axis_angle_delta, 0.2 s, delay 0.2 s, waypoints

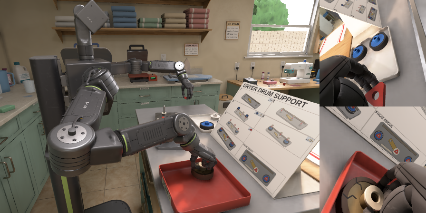R 336 -480 24, 0 0 -100, 91 -42 0, 10, tips 15 24 91, 15 55 91, 5 38 53, -9 36 47, -18 35 42. L 632 65 111, 0 0 -100, -10 99 0, 29, tips 13 -19 104, 20 -60 106, 5 -61 105, -9 -36 47, -18 -35 43. Base. Camera -36 -900 434, 42 85 -31, 90 -45 -1

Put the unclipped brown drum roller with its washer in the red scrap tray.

right position: 0.0 -0.1 0.0; gripper: 1.1; thumb: 0.0 -0.1 0.0; index: 0.0 0.1 0.0; middle: 0.0 0.0 0.0; ring: 0.1 -0.1 0.1; little: 0.1 -0.1 0.1
left position: 0.0 0.0 0.0; rotation: -0.99 0.14 0.10 0.1; gripper: 1.4; thumb: 0.1 -1.0 -0.2; index: -0.1 0.4 -0.1; middle: 0.0 0.4 -0.2; ring: 0.1 0.1 0.0; little: 0.0 0.0 0.0
base: 0.0 0.0 0.0
